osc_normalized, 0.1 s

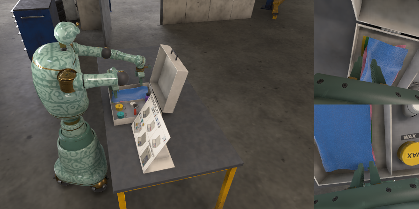R 363 22 68, 2 2 -100, -1 -100 -2, 15. L 595 114 88, 1 1 -100, -7 -100 -1, 22. Base. Camera 161 -1506 1160, 27 74 -61, 94 -33 1

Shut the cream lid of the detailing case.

[0.034, -0.009, 0.121, 0.047, -0.052, -0.070, 0.66, -0.047, 0.069, 0.077, -0.003, 0.006, -0.003, 0.47, 0.000, 0.000, 0.000]
